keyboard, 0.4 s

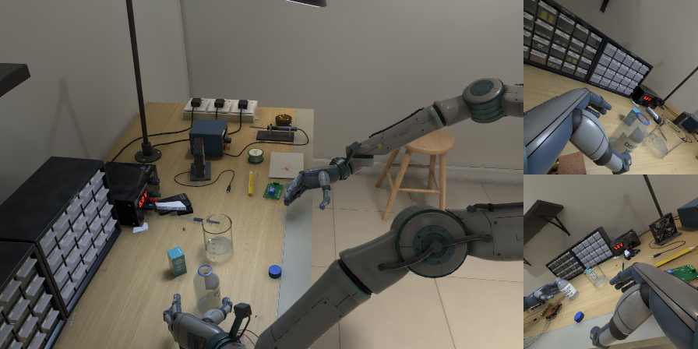R 108 675 864, -33 32 -89, -94 0 35, 80, tips 15 0 122, 21 94 122, 4 95 123, -12 96 120, -28 95 102. L -122 678 546, 4 38 92, 100 -1 -4, 81, tips 15 0 122, 21 -95 121, 4 -96 123, -12 -96 120, -28 -96 102. Camera 760, 0 57 82, 100 0 0

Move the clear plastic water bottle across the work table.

L> d1 f13 w48
